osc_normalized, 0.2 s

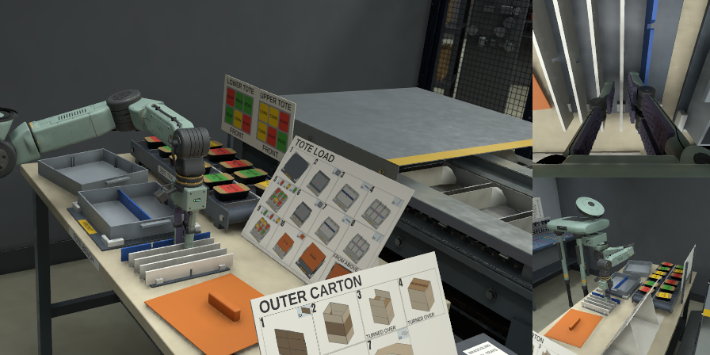R 572 -434 866, 0 0 -100, -1 100 0, 18. Base. Camera -78 -1677 1549, 54 77 -34, 84 -54 9

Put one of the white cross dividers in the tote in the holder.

[0.002, -0.002, -0.041, 0.000, 0.000, 0.000, 0.70, 0.000, 0.000, 0.000]
